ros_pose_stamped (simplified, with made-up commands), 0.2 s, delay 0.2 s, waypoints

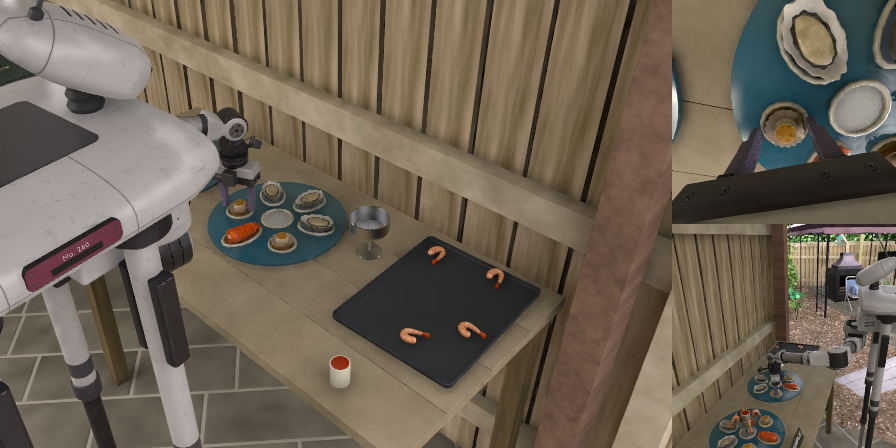R 668 238 35, 0 0 -100, 32 -95 0, 61. Base. Camera -340 -847 1051, 64 49 -60, 61 -79 0
pose: {position: {x: 0.6682, y: 0.2380, z: 0.0350}, orientation: {x: 0.987, y: 0.162, z: -0.003, w: 0.002}}
gripper: {position: 0.0607}
base: {forward: 0.0000, left: 0.0000, turn_left: 0.000}

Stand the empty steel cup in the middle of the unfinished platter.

pose: {position: {x: 0.6711, y: 0.2234, z: 0.0865}, orientation: {x: 0.987, y: 0.162, z: -0.002, w: 0.002}}
base: {forward: 0.0004, left: -0.0008, turn_left: 0.000}
